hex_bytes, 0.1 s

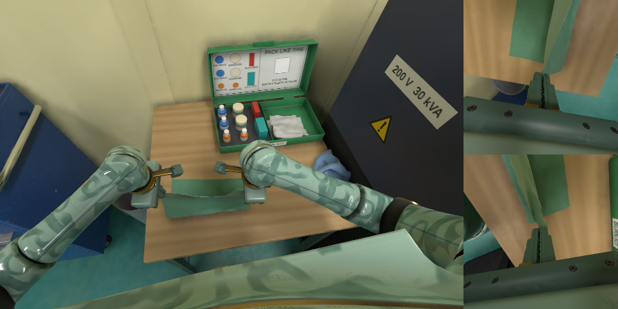R 48 563 254, -6 98 17, -3 -17 99, 2. L -204 569 245, 4 98 17, 3 17 -98, 2. Base. Head -11 56. Camera 687, 0 83 56, 100 0 0

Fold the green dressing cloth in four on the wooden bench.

81683584F8547F0811F6E7F17BF8407A8809808F5C800800800800800
